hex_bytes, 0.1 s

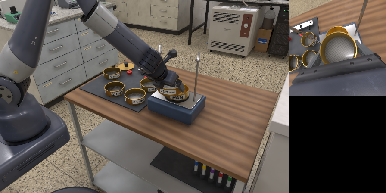R 82 464 781, 37 75 55, 82 1 -58, 103. Base. Camera 628, -2 55 84, 100 4 0

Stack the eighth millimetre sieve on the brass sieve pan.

865805865800800800279800800800
